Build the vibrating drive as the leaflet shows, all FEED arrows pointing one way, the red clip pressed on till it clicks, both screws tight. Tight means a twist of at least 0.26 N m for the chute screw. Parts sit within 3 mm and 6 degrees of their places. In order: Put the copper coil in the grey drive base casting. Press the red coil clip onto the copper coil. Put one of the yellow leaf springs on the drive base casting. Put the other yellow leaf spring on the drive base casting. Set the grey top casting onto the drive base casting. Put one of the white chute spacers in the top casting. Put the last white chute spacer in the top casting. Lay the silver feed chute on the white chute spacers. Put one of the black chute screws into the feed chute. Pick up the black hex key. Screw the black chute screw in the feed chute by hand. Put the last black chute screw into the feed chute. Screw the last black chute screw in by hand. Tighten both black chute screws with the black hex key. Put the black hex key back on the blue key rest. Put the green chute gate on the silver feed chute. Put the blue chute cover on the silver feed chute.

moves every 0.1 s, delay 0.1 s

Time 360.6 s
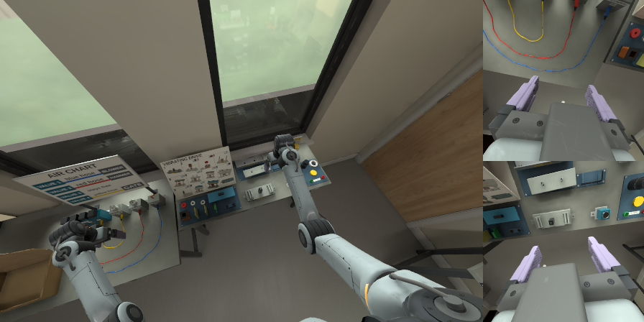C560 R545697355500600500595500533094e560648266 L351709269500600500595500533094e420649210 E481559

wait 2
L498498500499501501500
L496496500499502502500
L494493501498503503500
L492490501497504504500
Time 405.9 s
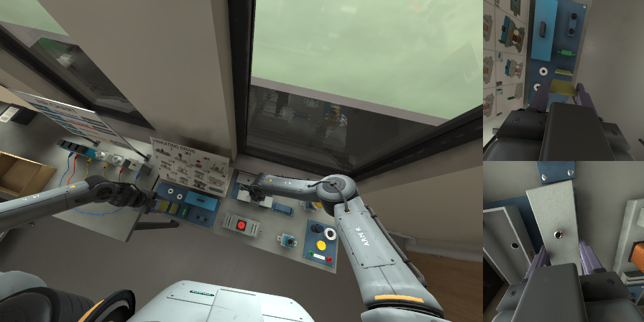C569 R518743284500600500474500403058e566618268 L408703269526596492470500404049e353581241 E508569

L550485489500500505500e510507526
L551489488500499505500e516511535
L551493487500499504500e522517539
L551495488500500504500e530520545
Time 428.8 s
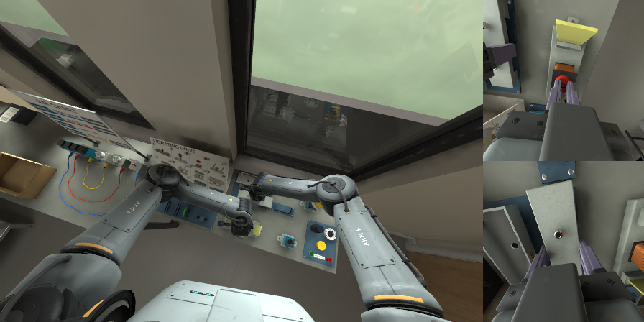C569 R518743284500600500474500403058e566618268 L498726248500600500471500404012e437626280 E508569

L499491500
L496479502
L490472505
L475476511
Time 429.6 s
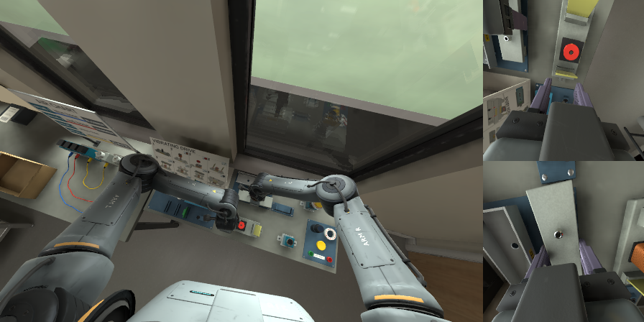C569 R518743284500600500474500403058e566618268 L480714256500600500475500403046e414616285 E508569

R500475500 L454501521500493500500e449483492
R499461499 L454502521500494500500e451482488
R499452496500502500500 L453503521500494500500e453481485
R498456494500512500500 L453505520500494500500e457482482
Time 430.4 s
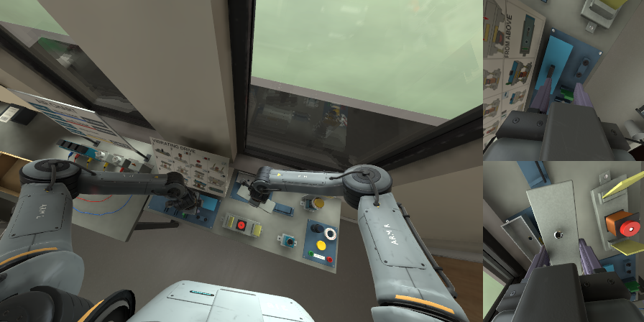C569 R517717279500600500435500424058e580609270 L439717274500600500494500400046e377601272 E508569

R498488493500547500500 L456514519500493500500
R498490491500547500500 L457517519500494500500
R498491490500547500500 L458522518500495500500
R498492490500548500500 L464529516
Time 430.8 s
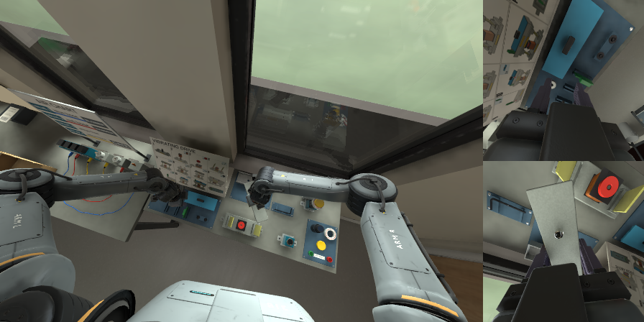C569 R517713275500600500401500487058e584614265 L419724282499600499504499400046e371599266 E508569

R498493490499548500500 L472534513
R499494490499547500500e502509493 L483532508
R499495490500547500500e501501499 L492526504
R498495491500547500500e499495504 L498515501
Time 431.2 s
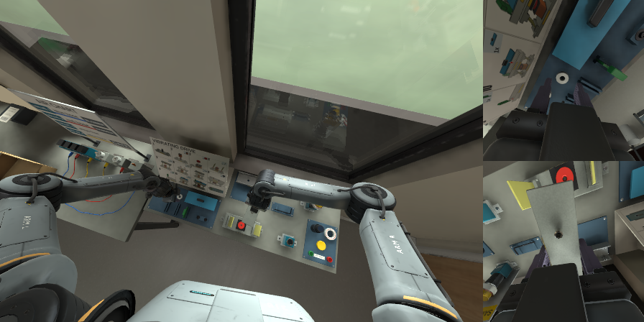C569 R516710271500600500418499557058e585618262 L408737287500600499505499400046e374605266 E508569

R498496492499547500500e499496503
R498497492499548500500e499497503
R498497492500548500500e499496504
R499497494500547500500e499498502
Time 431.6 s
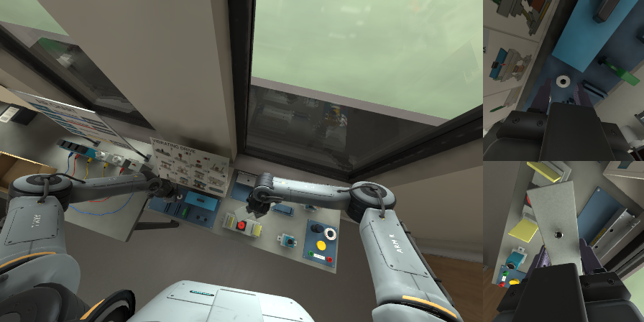C569 R515710267500600500478500598058e585617263 L408740287500600499505499400046e375606266 E508569

R499500494499543501500e499500500 L500500501
R498508491499526501500e497500501
R498514490500509500500e495503499
R499509493e497504498
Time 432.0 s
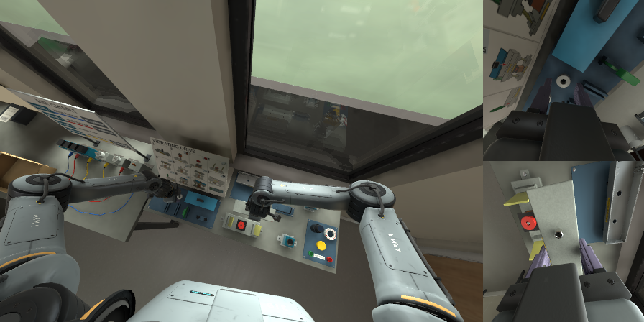C569 R515712263500600500528500596058e583617263 L408740287500600499505500400046e375606266 E508569

Re499501499
R500498501
hold
hold
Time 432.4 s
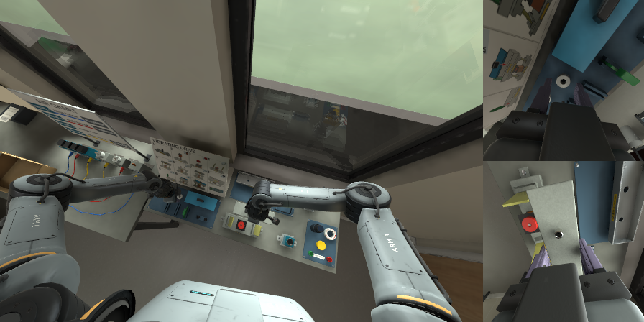C569 R514715262500600500529500596058e583618263 L408740287500600500505500400046e375606266 E508569

hold
hold
R495497490502501500500 L500505500
R490497478503501499500 L500511499501500499500
R486498468503500499500 L501513498
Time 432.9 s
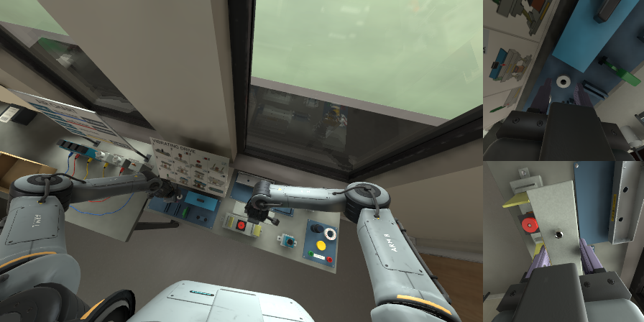C569 R513714259500600502530498596058e581620262 L408742287500600500505500400046e376608266 E508569

R485498466504499499500 L500512499
R487500472503500499500e479510499 L501507501
R490503481502500499500e481504503 Le503500504
R494505492e488502502 L500500501
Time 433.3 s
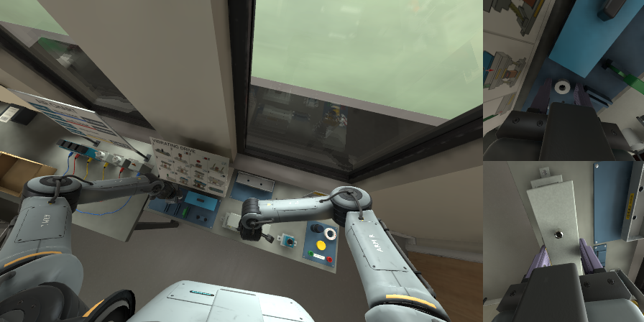C569 R507715246502600507529493595058e573624261 L408746287500600500505500400046e378609267 E508569

R497506499e495501500
R499505501e499501499
R499503501e500501500
R500501502
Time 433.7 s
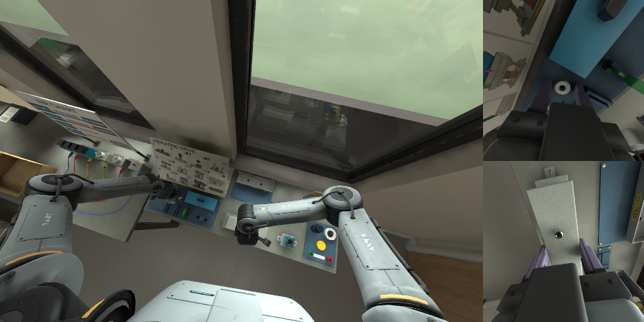C569 R505718245502600507529492595058e571625261 L408746287500600500505500400046e378609267 E508569

R500499503
R500499503499500501500
R500499502497500502500
R501499502495500502500
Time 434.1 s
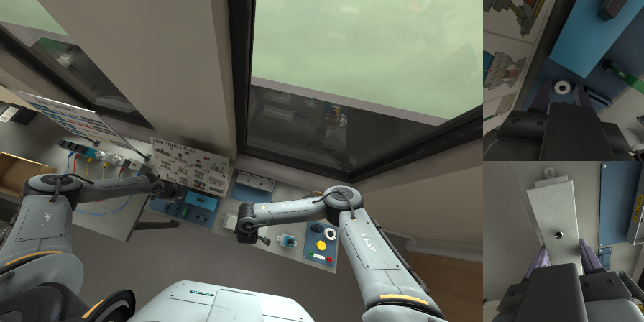C569 R505718246501600506529494595058e573625261 L408745287500600500505500400046e378609267 E508569

R500500501495500501500
R498501500
R498502499
hold
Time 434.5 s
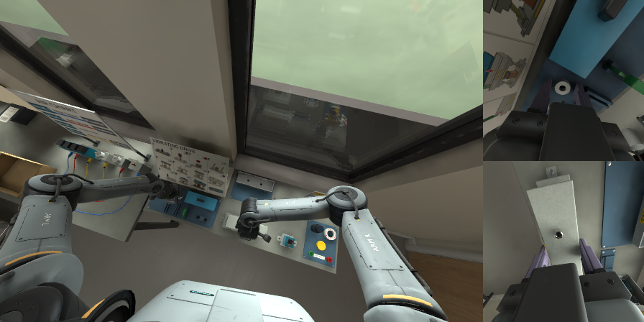C569 R505719246500600500529500596058e574625261 L408745287500600500505500400046e378609267 E508569

hold
R500498500
hold
L500500500500500500460
R499500500 L500500500500500500460
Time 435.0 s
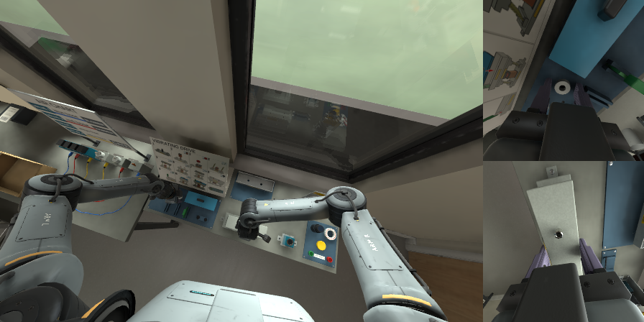C569 R505720246500600501529499596058e574625261 L408745287500600500505500400046e378609267 E508569

R498503500 L500500500500500500460
R498504501 L500500500500500500460
R498503501 L500500500500500500471
R499501501
